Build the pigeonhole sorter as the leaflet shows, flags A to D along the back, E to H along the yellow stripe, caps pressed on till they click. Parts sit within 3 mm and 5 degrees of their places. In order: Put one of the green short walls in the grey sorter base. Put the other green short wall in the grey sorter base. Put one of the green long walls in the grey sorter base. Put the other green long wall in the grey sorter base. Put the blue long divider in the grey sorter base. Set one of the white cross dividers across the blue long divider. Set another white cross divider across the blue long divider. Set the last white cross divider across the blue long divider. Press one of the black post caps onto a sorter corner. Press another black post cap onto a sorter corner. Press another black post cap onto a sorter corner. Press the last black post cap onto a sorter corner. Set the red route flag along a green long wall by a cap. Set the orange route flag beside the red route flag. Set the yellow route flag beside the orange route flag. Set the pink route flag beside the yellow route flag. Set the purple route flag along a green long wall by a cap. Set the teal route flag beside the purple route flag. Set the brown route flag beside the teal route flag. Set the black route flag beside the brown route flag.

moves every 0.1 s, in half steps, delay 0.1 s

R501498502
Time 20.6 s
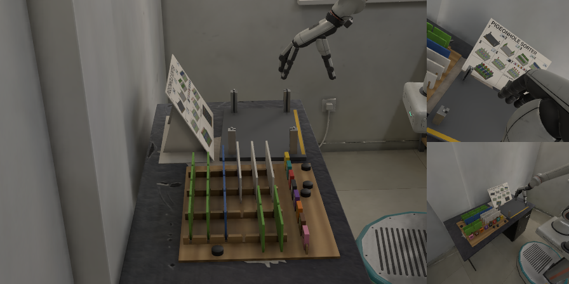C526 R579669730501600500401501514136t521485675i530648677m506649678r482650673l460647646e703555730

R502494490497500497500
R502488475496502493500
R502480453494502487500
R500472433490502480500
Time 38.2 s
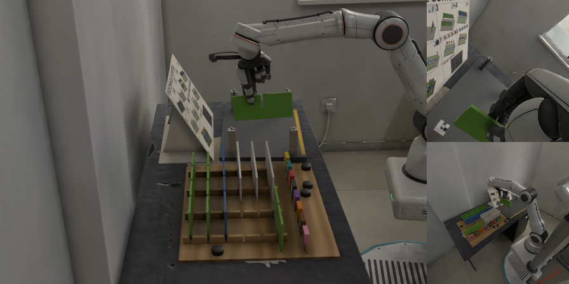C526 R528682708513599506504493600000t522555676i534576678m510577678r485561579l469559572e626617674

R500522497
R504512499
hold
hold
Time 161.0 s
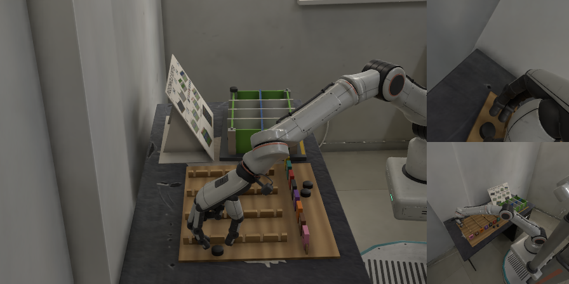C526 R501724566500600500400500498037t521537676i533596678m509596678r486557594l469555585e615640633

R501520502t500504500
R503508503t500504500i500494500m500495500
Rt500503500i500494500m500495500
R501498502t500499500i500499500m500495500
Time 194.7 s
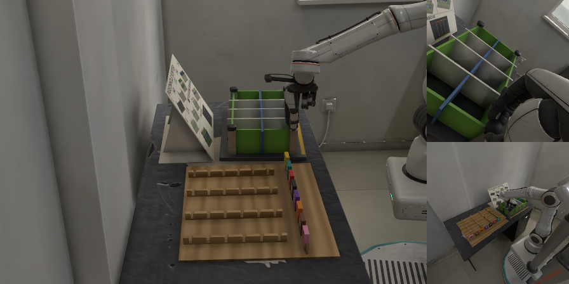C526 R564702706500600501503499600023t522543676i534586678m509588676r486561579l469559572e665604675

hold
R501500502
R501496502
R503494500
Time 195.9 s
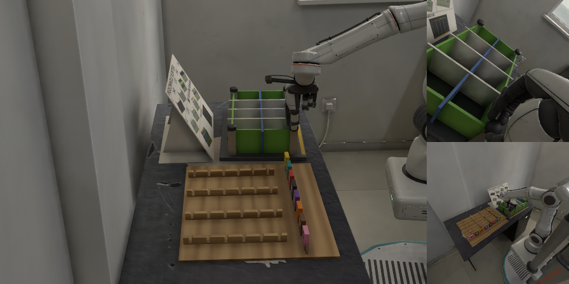C526 R565703706500600501504499600023t522543676i534586678m509589677r486561579l469559572e665604675

R500506500t502517495i498489496m499493497r500501500
R500512500t503525492i497486495m499490496
R501514502t504526492i497486495m499489496
R503516500
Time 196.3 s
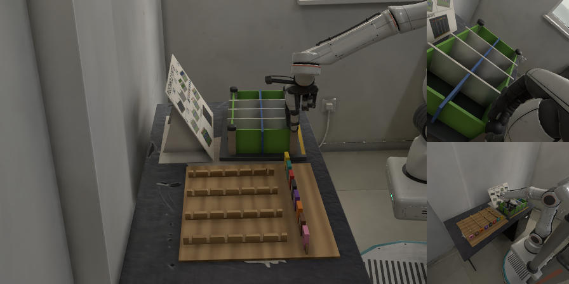C526 R564704706500600501504499600022t521544676i534585678m508588677r486561579l469559572e665604675

Rt504527491
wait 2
R503508500
R503502500
R501498502
R501496502
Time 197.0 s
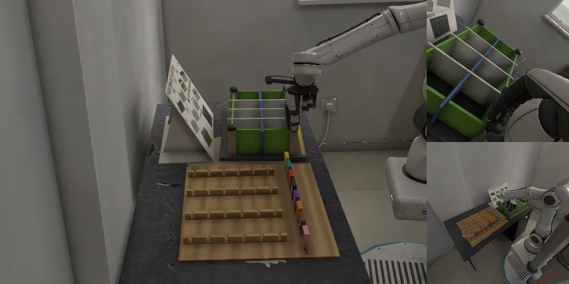C526 R564704706500600501503499600022t521544676i534586678m508588677r486561579l469559572e665604675

hold
R501494502
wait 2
R503498500t503520495i498489497m500492497
R503502500t501507498i499496499m500497499
Rt500499500i500501500m500501500
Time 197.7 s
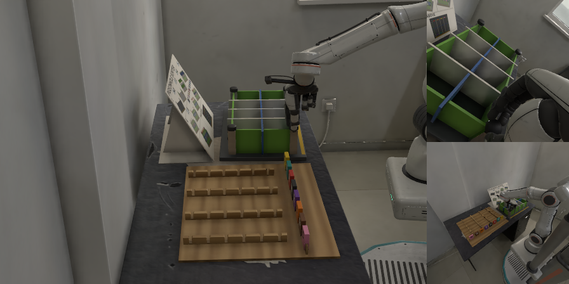C526 R564704706501600501503499600022t522544676i534586678m508588677r486561579l469559572e665604675

R501502502t500499500m500501500
Rt500499500i500502500m500502500
R501498502t500501500i500500499m500500499
R500478500t500500499i500501500m500501500
R493460498500496500500
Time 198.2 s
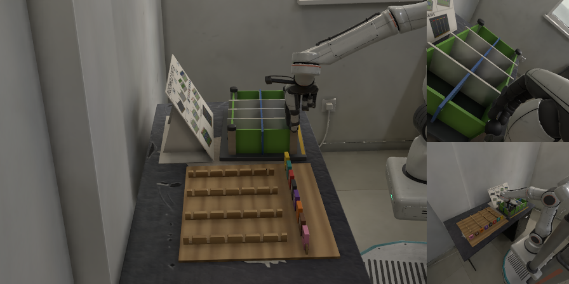C526 R565703706501600501504499600027t521541677i534588678m508590677r486561579l469559572e665604675

R466462492500486500500i500502500r500499501l500499501
R438478488501474502500t500500501i499503500r500496504l501498505
R422492484501468502500m501500500r500497509l500498504
R418498482501466502500m501501500l501498507
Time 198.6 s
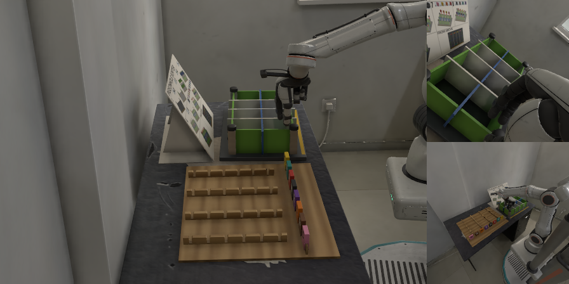C526 R555697704500600502490498599028t521541676i534591678m508591677r486558583l469558575e663604675

R418500482500464503500r500500504l500499505
R419500481500462503500r500500503l500500504
R428498478501462504500r500500503l501500502
R438498475500464506500r500500503l501500502
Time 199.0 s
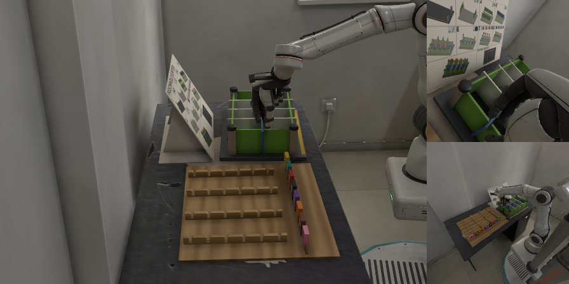C526 R535697699501600502460498592029t521542677i533591678m509592677r486558590l469556582e652606675

R451498471500464506500r500500503l501500502
R462500466500464506500l500499502
R477500462500464506500
R490500458501464504500
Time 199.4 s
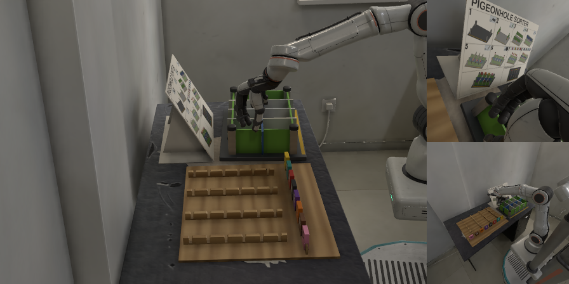C526 R527697692499600502440497580029t521542677i533591678m509592677r486557593l469556584e651606674

R503500455500464503500
R515500450498462504500l501500500
R528500446498464504500
R540500443500464503500
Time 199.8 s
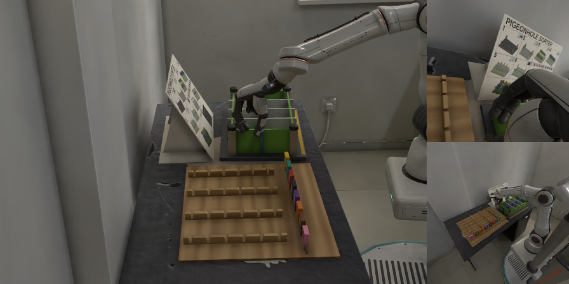C526 R528698682497600503420496560029t521542677i533592678m509592677r486557593l470555584e656605674

R551500439498464501500
R558500436498464501500
R561500436498464501500
R562502435498464501500
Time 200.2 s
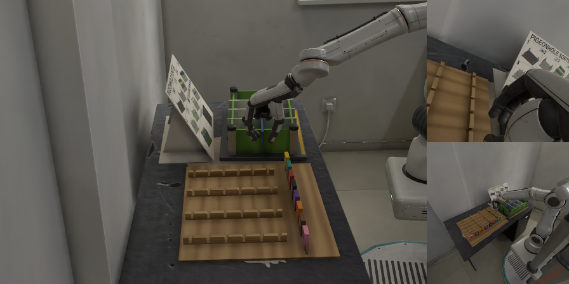C526 R538698669495600503407494537029t521542677i533592678m509592677r486558593l470555584e669604675

R561504436499464498500
R561504436499464498500
R555510441497466500500
R547516451497472500500
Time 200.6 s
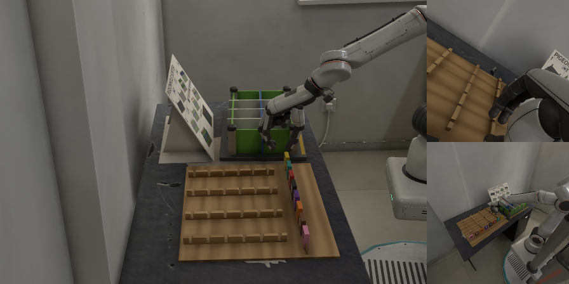C526 R551699655493600502401493511029t521542677i533592678m509592677r486558593l470555584e682604678

R533524465497480497500
R520524480497490497500
R509518492
R504506499497498500500
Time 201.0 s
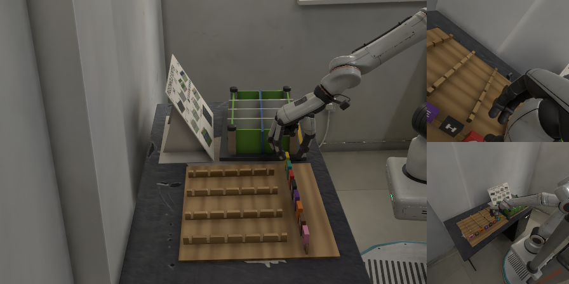C526 R557704648494600501400494498029t521542677i533592678m509592677r486558593l470555584e687605679

hold
hold
R501514502
R500530500
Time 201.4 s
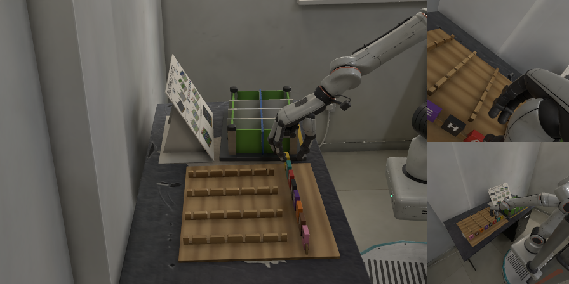C526 R557705648493600500400493498029t521542677i533592678m509592677r486558593l470555584e686605679

R500544500
R501550502
R501552502
R501546502500500500500t500503500i500497500m500498500
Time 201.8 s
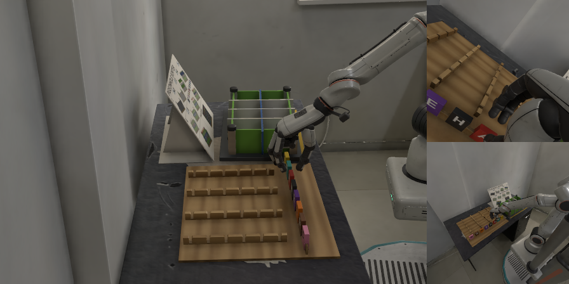C526 R557714648494600500400494498029t521542677i533592678m509592677r486558593l470555584e683604678

R503536500t500505500i500495500m500496500
R501522502t500505500i500495500
R501512502t500505500i500495500m500496500
Rt500504500i500495500m500496500
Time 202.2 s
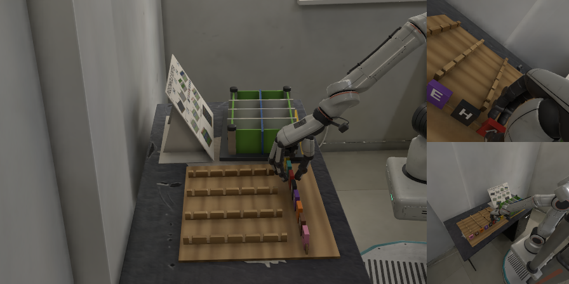C526 R557721648494600500400494498019t522547677i533586678m509588677r486558593l470555584e678604677

Rt500504500i500494500m500496500
R501494502t500505500i500494500m500496500
R501484502t499500500i500497500m500496501
R500472500i500500499m500496500
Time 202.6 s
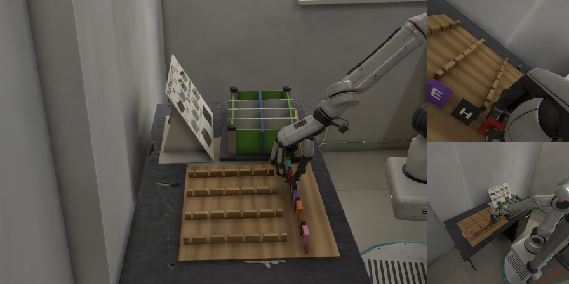C526 R557721648494600500400494498011t522550677i534581679m509583678r486558593l470555584e678604677

R500460500t500500499m500495500
R501454502t500506498i500497499m500499499
R501458502t501511497i499494499m500498498r500500498l500501498
R501468502t501515496i499492498m500496497r500500496l501500496
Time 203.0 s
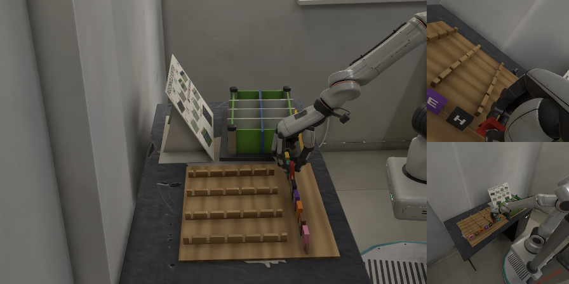C526 R557712648494600500400494498010t521549677i534580678m509581678r486558593l470555584e682604678

R500484500t501515496m499494497r500500496l501501496
R498494501i498493498r500500496l501501496
Rr500500496l501501496
Rt502513496r499501496l500501497
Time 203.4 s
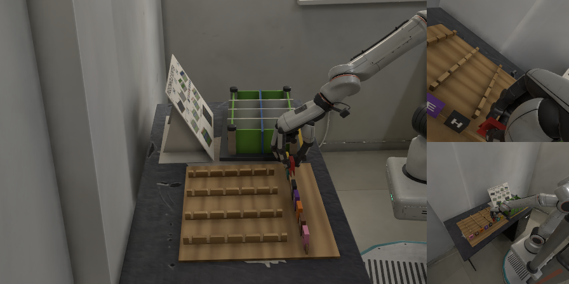C526 R557709648494600500400494498008t521551677i534580678m509581678r486558588l470557579e684604679

R500496503i499492497m500494498r499501496l500501497
R496486511r500501496l500501497
R490474525
R480470550r500501497l500501497
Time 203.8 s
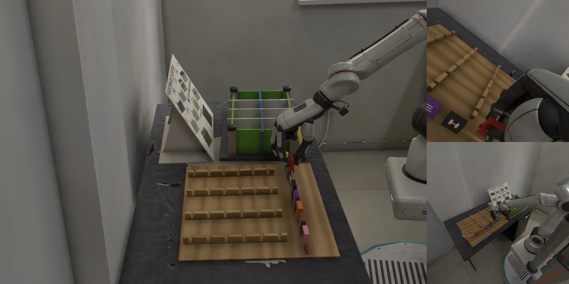C526 R556707650494600500400494498008t521550677i534579678m509581678r486558582l470558575e685604679

R470472572500502500500
R465478584501504502500r499502498
R460480594501504502500
R460482597
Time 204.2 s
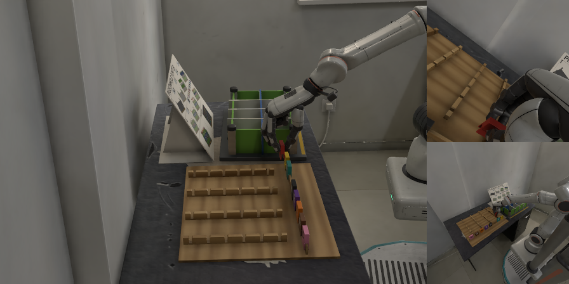C526 R549702665494600500400494499008t521550677i534579678m509581678r486560580l469559573e684604677

R460482597501502502500
R460482597503504503500
R461484595
R460484594503504500500
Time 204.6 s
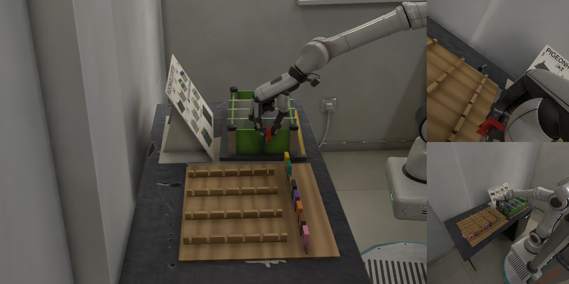C526 R540698685493600499400493501008t521550677i534579678m509581678r486560580l469559572e675603675

R457482594
R455482591503504503500
R452482590
R445484583
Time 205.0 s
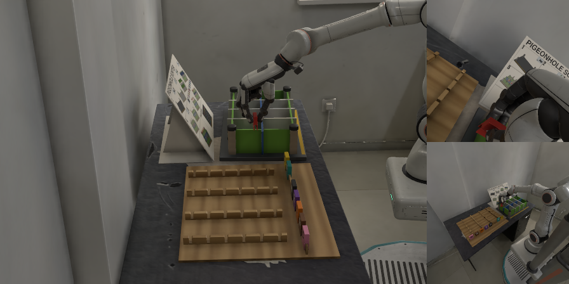C526 R530695705493600500400493503008t521550677i534579678m509581678r486560580l469559572e664604679

R437484574501504502500
R434492555
R437502534503502503500
R458516516503502503500
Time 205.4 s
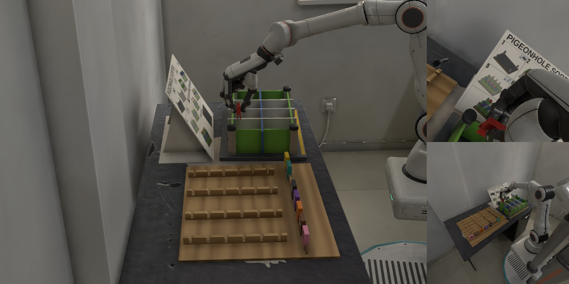C526 R516693719493600500400493504008t521550677i534579678m509581678r486560580l469559572e649607685

R480520504
R494514500
hold
hold
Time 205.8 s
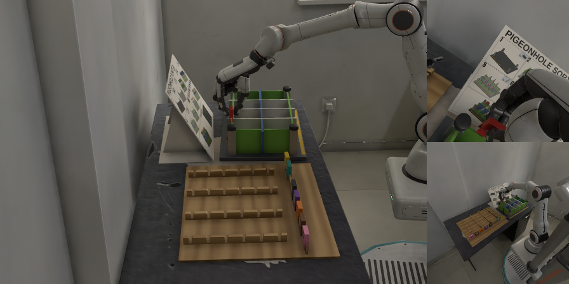C526 R511696721493600501400492505008t521550677i534579678m509581678r486560580l469559572e643610688

Rt503513496i498492497r500501499
hold
hold
hold
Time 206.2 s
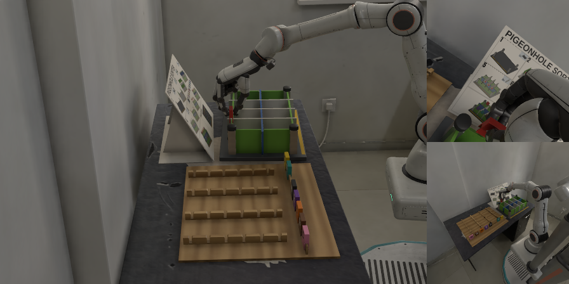C526 R511696721492600501400492505008t521550677i534579678m509580678r486561579l469559572e643609688

R502496499
hold
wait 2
R504508499503502500500
R504516499
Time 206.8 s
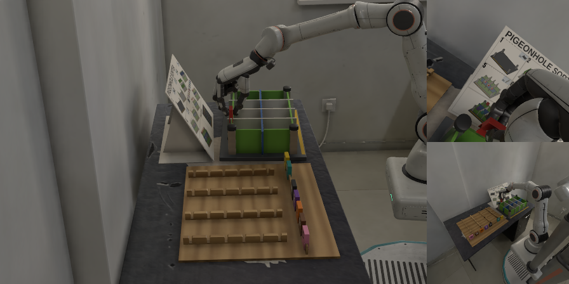C526 R511696721492600501400492505008t521550677i534579678m509580678r486561579l469559572e643609688

R504522499
R503522500
R503522500
R503520500
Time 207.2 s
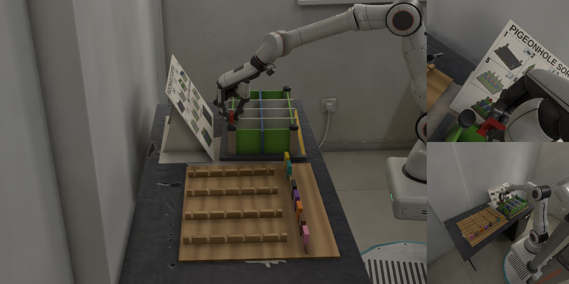C526 R512702720492600502400492506008t521550677i534579678m509580678r486561579l469559572e642610688

R503512500
hold
hold
hold
R502500499502500499500t502507499i499496499m500498499
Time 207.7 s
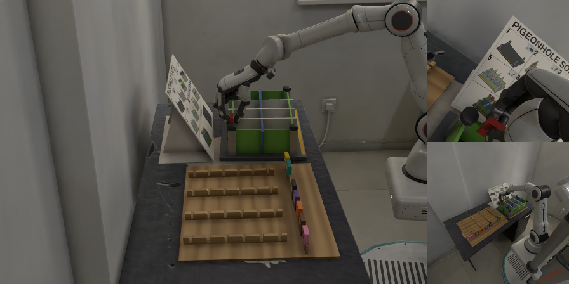C526 R512703721492600502400492506008t521550677i534579678m509580678r486561579l469559572e642610688

Rt500499500i500499500m500499500
Ri500501500m500501500
Rt500499500i500502500m500502500
Rt500499500i500503500m500503500
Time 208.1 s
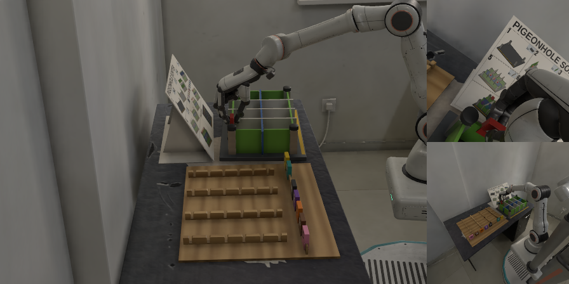C526 R512703720493600503400493506011t521548677i534580678m509581678r486561579l469559572e642610688

Rt500498500i500503500m500503500
Rt500492500i500509500m500508500r500500504l500498504
Rt500494500i500509500m500508500r500498505
Rr500497510l501497505
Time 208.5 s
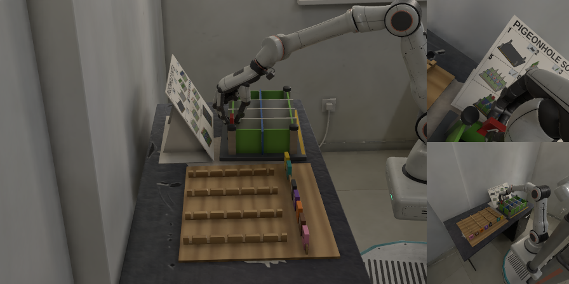C526 R512704720493600503400493506019t521545677i534585678m509586678r486561581l469558573e642610688

Rl501499506
Rr500500505l501499505
Rr500500503l501500505
Rr500500503
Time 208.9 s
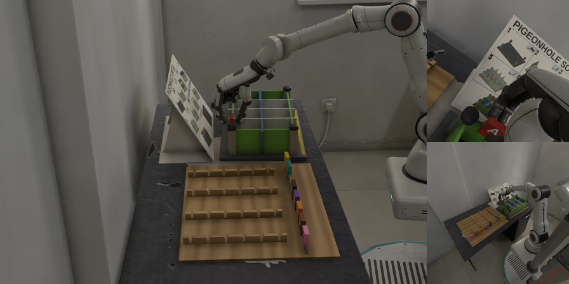C526 R512704720493600503400493506029t521541677i534591678m509592678r486558590l469556581e642610688

Rl500500502
R503488500r500499501l500500501
R503466500r500499501
R508454485
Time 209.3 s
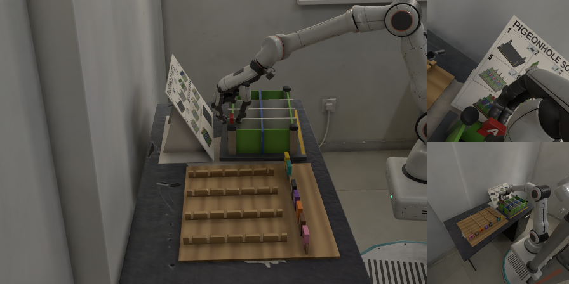C526 R512703720493600503400493506029t521541677i534591678m509592678r486558593l470555584e642610688

R517456456498498501500
R527468425
R536484407500498500500
R541498398
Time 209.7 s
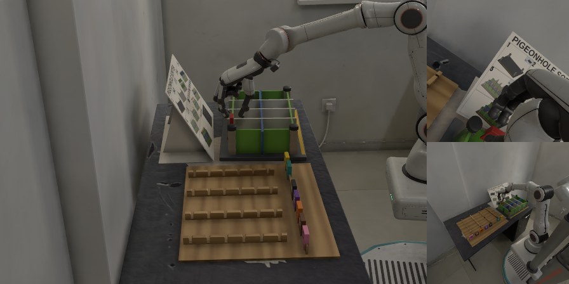C526 R515695712492600502400492505029t521541677i534591678m509592678r486557594l470555584e649607684

R541502398499498498500
R541502398
R539502399499496498500
R539504396
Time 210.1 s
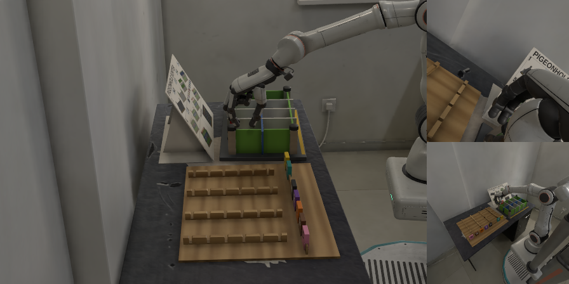C526 R525695687492600503400492504029t521541677i534591678m509592678r486557594l470555584e663604677

R539504396497496497500
R539504399
R539502399
R539504396496498498500
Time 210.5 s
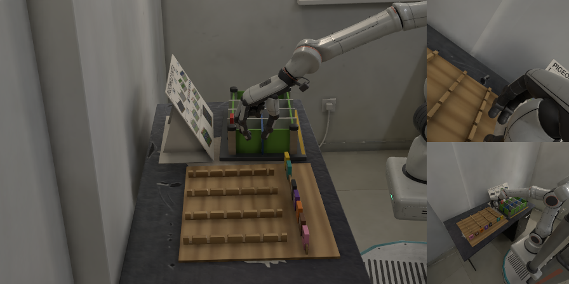C526 R532696667492600502400492502029t521541677i534591678m509592678r486557594l470555584e669604676

R541504395
R541504398499496498500
R541504398499496498500
R541504398
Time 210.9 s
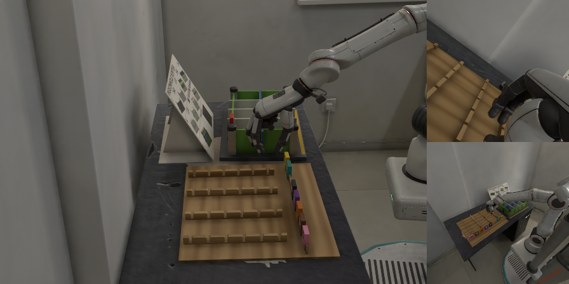C526 R542697642492600502400492501029t521541677i534591678m509592678r486557594l470555584e674603676

R541504398497498497500
R541504398497496497500
R539506399
R537510403
